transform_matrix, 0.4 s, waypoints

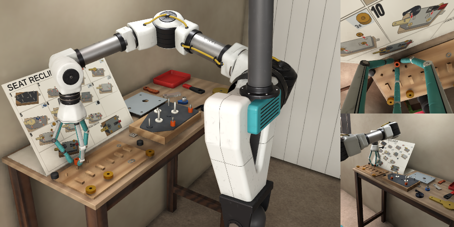R 544 98 23, 0 0 -100, -77 -64 0, 24, tips 0 -18 199, 16 9 199, -16 9 199. Base. Camera -307 791 708, 52 -73 -44, -81 -58 1
matrix: 0.642 -0.767 0.003 0.544 -0.767 -0.642 -0.004 0.098 0.005 0.000 -1.000 0.023; gripper: 0.024; thumb: 0.000 -0.018 0.199; index: 0.016 0.009 0.199; middle: -0.016 0.009 0.199
base: 0.000 0.000 0.000

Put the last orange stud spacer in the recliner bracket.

gripper: 0.000; thumb: 0.000 -0.011 0.199; index: 0.011 0.007 0.199; middle: -0.010 0.006 0.199
